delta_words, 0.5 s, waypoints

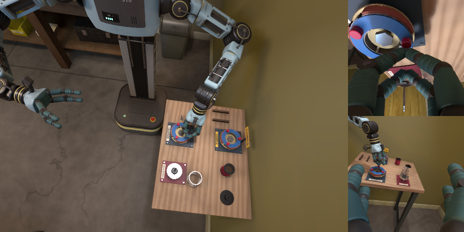R -312 599 304, 97 7 -25, -22 -29 -93, 112, tips 19 -66 131, 19 66 131, -19 66 131, -19 -66 131. L 146 822 313, -15 91 -39, 93 0 -36, 0, tips 18 5 131, 19 -6 131, -19 -5 132, -19 6 131. Base. Camera 906, 8 90 43, 100 -9 0

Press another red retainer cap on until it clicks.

R right 0 tipaway 0 L down 11 away 1 tipaway 0t500499499i500505498m500505497r500495497 B500500500
